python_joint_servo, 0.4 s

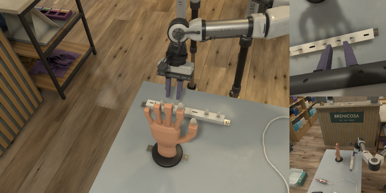R joints -63 90 94 138 113 82 103, 641 -35 78, 35 0 -94, 1 -100 0, 26. Torso joints 630. Camera 1217 162 780, -58 -31 -75, -36 93 -11
arm.servo_j([-1.092, 1.565, 1.645, 2.402, 1.975, 1.438, 1.790])
arm.gripper.move(0.026)
torso.move(0.630)

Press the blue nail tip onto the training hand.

arm.servo_j([-1.089, 1.546, 1.697, 2.385, 2.026, 1.413, 1.792])
